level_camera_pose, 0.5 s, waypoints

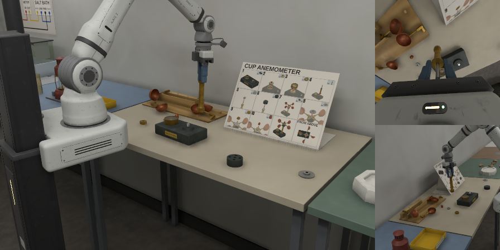R 55 378 1604, -5 100 -4, 36 -2 -93, 31. Base. Camera 594, -1 34 94, 100 2 0
R514595651495600496536498407031 B500500500

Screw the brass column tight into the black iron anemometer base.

R498589625499600499529499404000
